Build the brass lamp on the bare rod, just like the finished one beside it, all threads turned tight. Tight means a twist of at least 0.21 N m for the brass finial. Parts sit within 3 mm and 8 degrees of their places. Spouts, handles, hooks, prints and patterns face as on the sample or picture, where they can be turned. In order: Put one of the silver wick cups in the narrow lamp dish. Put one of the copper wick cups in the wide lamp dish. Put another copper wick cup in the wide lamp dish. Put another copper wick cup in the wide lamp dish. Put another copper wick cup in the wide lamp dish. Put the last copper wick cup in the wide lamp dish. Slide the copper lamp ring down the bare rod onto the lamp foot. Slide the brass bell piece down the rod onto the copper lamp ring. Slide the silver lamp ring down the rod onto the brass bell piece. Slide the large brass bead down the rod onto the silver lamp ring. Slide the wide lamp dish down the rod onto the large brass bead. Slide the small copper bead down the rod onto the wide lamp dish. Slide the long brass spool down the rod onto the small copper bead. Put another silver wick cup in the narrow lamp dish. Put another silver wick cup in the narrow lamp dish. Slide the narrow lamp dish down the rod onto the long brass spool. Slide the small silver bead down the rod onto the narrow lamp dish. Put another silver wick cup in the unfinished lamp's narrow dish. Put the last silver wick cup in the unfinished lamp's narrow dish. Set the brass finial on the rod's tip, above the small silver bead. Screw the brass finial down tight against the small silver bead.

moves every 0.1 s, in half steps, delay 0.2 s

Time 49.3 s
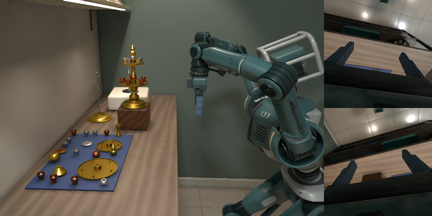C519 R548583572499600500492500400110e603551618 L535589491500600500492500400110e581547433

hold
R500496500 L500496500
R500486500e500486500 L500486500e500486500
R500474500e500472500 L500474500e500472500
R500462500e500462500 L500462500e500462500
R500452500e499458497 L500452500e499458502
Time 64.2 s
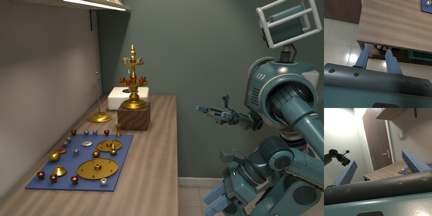C519 R547598517435463434429500570110e633645605 L521619393434574510514500599038e620611403

B522497426
B523497422
B524496420
B525496418
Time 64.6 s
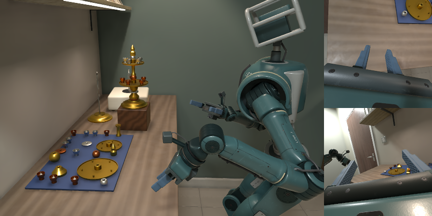C519 R540598538422463449445500584110e643644605 L489619423437574524535500594038e586611411

B525496417
B525496417
B525496419
B524497421
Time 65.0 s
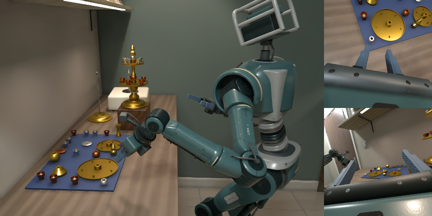C519 R538598561413463467464500593110e652644605 L463619459444574536554500584038e560611424

B523497424
B522497427
B521497432
B519497438
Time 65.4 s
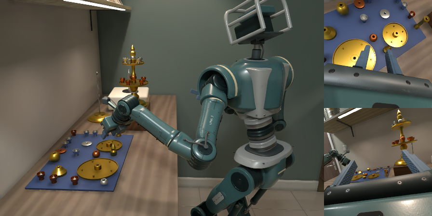C519 R541598585408463489488500599110e662644601 L444619505454574549573500569038e530611448

B517498444
B514498451
B512499459
B510499467
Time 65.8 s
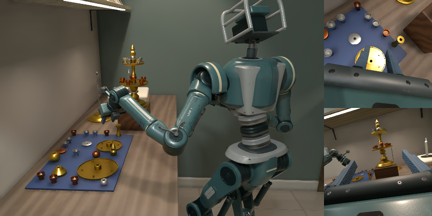C519 R548598604407463506507500600110e670644597 L437619544464574557584500553038e511611472

B508499475
B505499484
B502500493
hold
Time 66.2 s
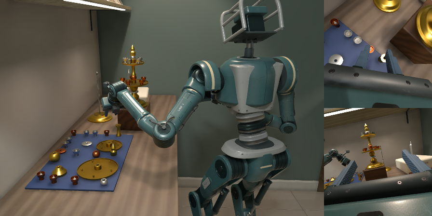C519 R553598614409463516517500599110e674644594 L437619565470574560590500544038e502611486

hold
hold
hold
L489504500498498499500
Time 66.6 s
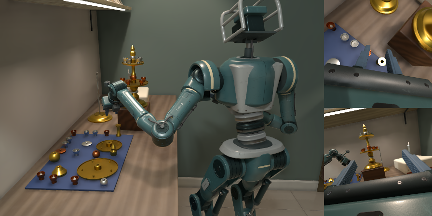C519 R554598615409463517518500598110e674645593 L437619567471574560590500543038e501611487

L474508500498496499500
L452516500497494497500
L433522501493490495500
L413528501491486496500
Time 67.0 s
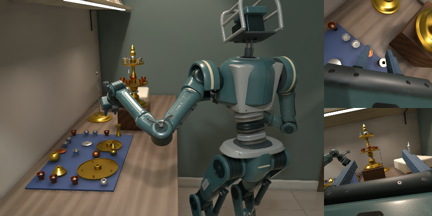C519 R554598615409463517518500598110e674645593 L434620567471575559590500544038e500611488

L400532502489486495500
L396534501490484494500
L396534501490484494500
L398534502490484494500
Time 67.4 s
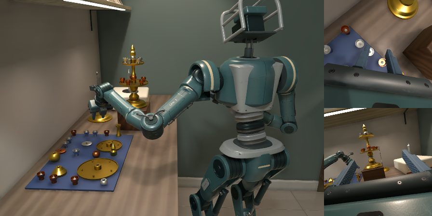C519 R554598615409463517519500598110e674645593 L414627568469580551585499553038e486603497

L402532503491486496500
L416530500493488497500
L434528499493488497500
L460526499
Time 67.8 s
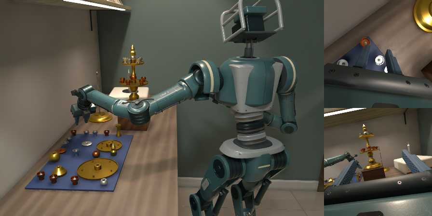C519 R554598615409463517519500598110e674645593 L393634569468585542579499562038e474591509

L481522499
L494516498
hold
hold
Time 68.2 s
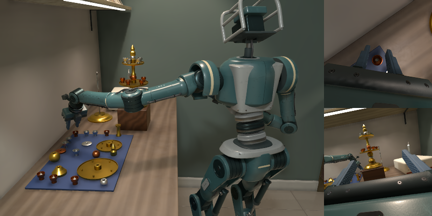C519 R554598615409463517519500598110e674645593 L386639568468586539576500565038e471586514

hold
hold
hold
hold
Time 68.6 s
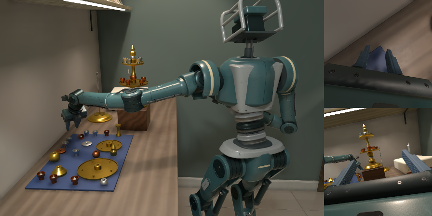C519 R554598615409463517518500598110e674645593 L385640568467586539576500565038e471586514

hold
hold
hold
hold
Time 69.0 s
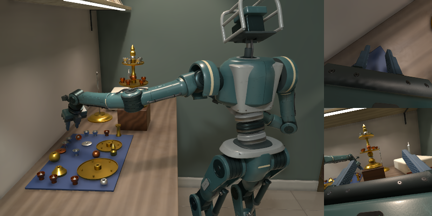C519 R554598615409463517518500598110e674645593 L385640568467586539576500565038e471586514

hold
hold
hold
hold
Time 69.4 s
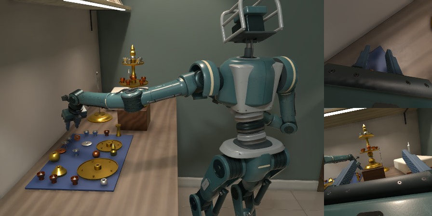C519 R554598615409463517518500598110e674645593 L385640568467586539576500565038e471586514

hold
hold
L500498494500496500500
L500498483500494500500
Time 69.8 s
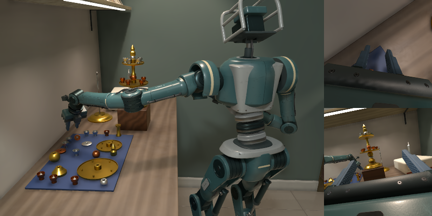C519 R554598615409463517518500598110e674645593 L385640568467586539576500565038e471586514

L503498467500490500500
L503494450500484500500
L504490432500478500500
L503490424500474500500
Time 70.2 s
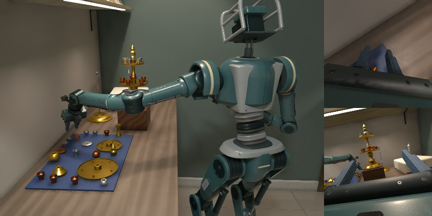C519 R554598615409463517518500598110e674645593 L386639565466586537573500568038e472588511

L503496430498476499500
L501504444498482499500
L501512470500490500500
L500516489500496500500
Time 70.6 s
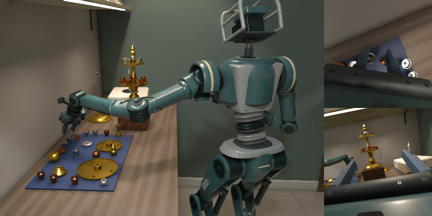C519 R554598615409463517518500598110e674644593 L386637548459586530559500581038e478595502

L501512498
L500504500
hold
hold
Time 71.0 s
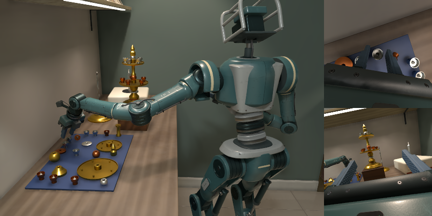C519 R554598615409463517518500598110e674644593 L386640545458586528556500583038e479596502

L501510503
L502520505
L503524503502498501500
L502522501
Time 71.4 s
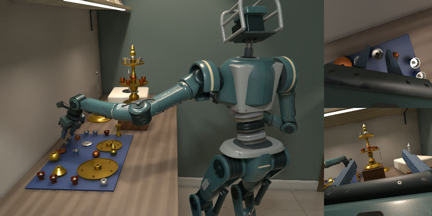C519 R554598615409463517518500598110e674645593 L387641546458586528557500582038e479596502

L500514500
L500506500
hold
L500500500500500500484
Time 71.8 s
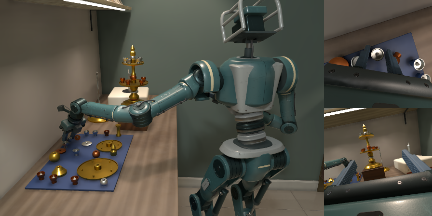C519 R554598615409463517518500598110e674645593 L387645546458586529556500583038e480597502

hold
hold
hold
hold
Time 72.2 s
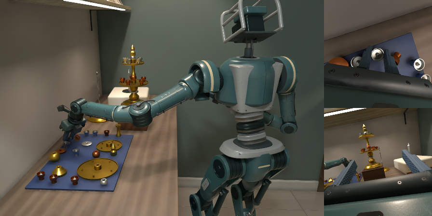C519 R554598615409463517518500598110e674645593 L387645546458586529556500583028e480597502

hold
hold
hold
hold
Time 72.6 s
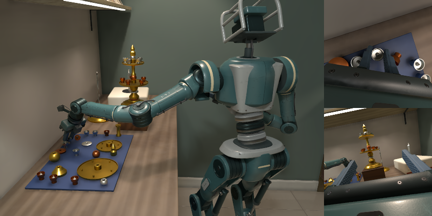C519 R554598615409463517518500598110e674645593 L387645546458586529556500583027e480597502

hold
L500490500
L503480499
L516466498
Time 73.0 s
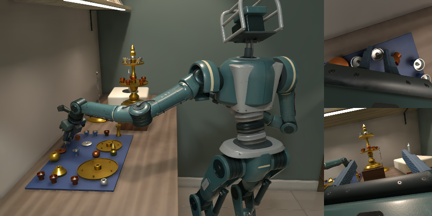C519 R554598615409463517518500598110e674645593 L387644546458586529556500583027e480597502

L534458496
L559462494
L582474490
L594484486e563538452
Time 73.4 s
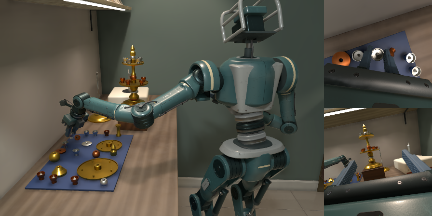C519 R554598615409463517518500598110e674645593 L394636545458586529556500583027e484598496

L598492488e567548462
L599504490e567544467
L594510491e567534467
L582516490e561524473
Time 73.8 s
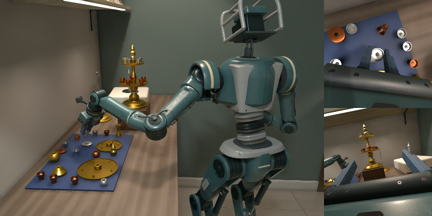C519 R554598615409463517518500598110e674645593 L415634542457586528556500583027e498607487

L565522494e551520482
L538526498
L515524500
hold
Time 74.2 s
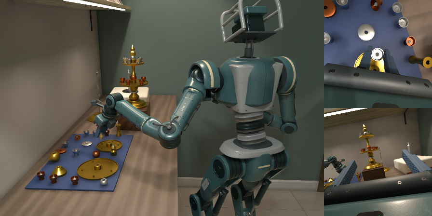C519 R554598615409463517518500598110e674645593 L428637541457586528555500583027e508611483

L500504500
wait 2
L496500498
L493502495
hold
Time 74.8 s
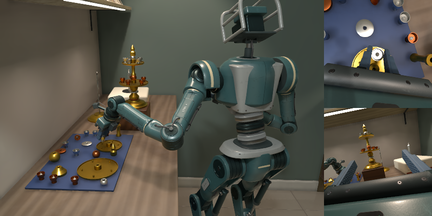C519 R554598615409463517518500598110e674645593 L428640541458586528556500583027e510612482

L500504500
L501506503
L502510501
L500514500
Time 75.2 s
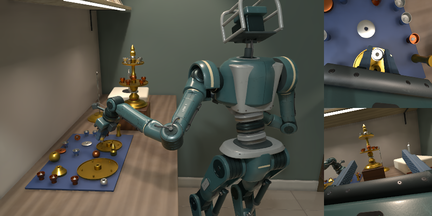C519 R554598615409463517518500598110e674645593 L428641540458586528556500583027e510613483

L500518500
L500512500
hold
hold
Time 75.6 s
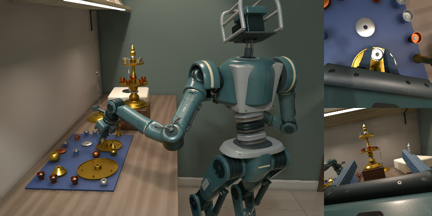C519 R554598615409463517518500598110e674645593 L428643540458586528556500583027e511613483

L500502500498500499511
hold
hold
hold
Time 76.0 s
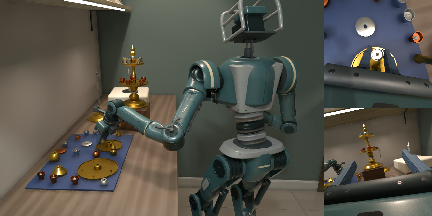C519 R554598615409463517518500598110e674645593 L428644540458586528556500583033e511613483

L500494500
L500482500
L497472501501496498504
L494464500499486493500
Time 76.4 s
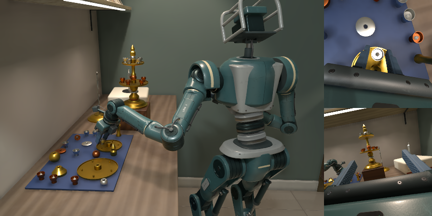C519 R554598615409463517518500598110e674645593 L428642540458586528556500583038e511613483

L489468500496476488500
L487482501495470485500
L487496501493468484500
L487502501494466483500
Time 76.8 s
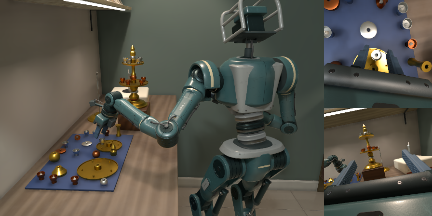C519 R554598615409463517518500598110e674645593 L426636540460589522545498589042e506610484

L488502502496466483500
L488500502498466484500
L488500502498466484500
L488500504499466482500
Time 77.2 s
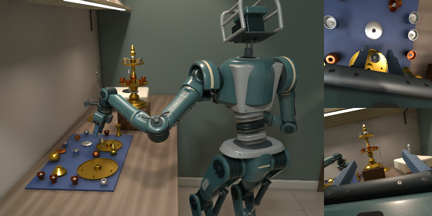C519 R554598615409463517518500598110e674645593 L424637541468594509521497598042e497607488

L488500504500466483500
L488500504502466484500
L489500506502468484500
L489500506502468484500
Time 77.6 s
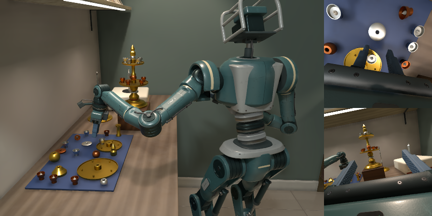C519 R554598615409463517519500598110e674645593 L421637541479598502495496600042e489604493

L489500506504466484500
L489500506505466483500
L489500506507468483500
L487498506506468485500
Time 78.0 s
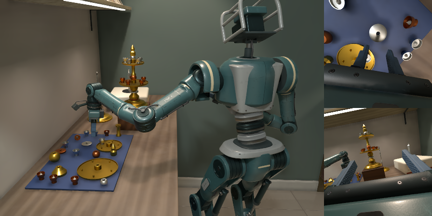C519 R554598615409463517518500598110e674645593 L418637543492600502466496594042e482600500

L489498506506466485500
L488498508508466486500
L485500509510466487500
L485500509512466487500
